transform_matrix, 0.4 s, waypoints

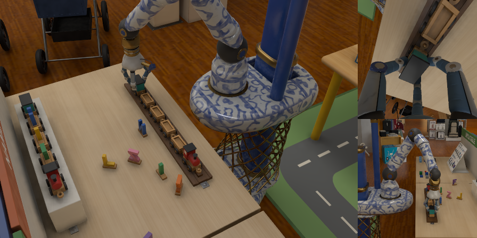R 370 -198 878, -2 -1 -100, 100 0 -2, 41, tips 0 -30 147, 24 14 146, -23 13 146. Base. Camera 765 905 1796, -34 -63 -70, -88 47 0
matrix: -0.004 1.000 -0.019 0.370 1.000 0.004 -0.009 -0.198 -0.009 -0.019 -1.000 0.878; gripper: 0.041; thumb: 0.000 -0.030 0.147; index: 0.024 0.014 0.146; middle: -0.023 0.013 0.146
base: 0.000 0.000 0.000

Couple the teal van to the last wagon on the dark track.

matrix: -0.004 1.000 -0.019 0.370 1.000 0.004 -0.009 -0.197 -0.009 -0.019 -1.000 0.877; gripper: 0.046; thumb: 0.000 -0.033 0.147; index: 0.027 0.016 0.146; middle: -0.026 0.015 0.146
